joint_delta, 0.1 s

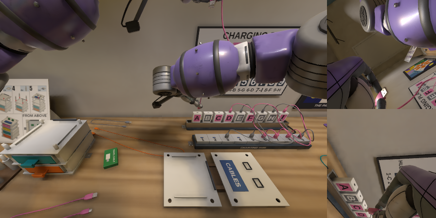R joints 147 12 -120 87 61 -97 61, 622 -148 197, 0 -75 -66, 99 -9 9, 0, tips 15 34 125, 17 49 125, 6 43 65, -10 42 57. L joints 137 27 -67 90 115 -31 -97, 556 -117 510, 78 -62 -5, 62 78 0, 4, tips 17 -33 106, 18 -60 107, 6 -45 63, -10 -43 57. Torso joints 341. Base. Head 0 33. Camera 200 0 441, 84 0 -54, 0 -100 0

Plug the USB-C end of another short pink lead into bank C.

R487537481479469544472500t502513496i501493497m500501498r500501499 L478469489476488518478496t500496498i500504498m500500500r500500500 B500500500
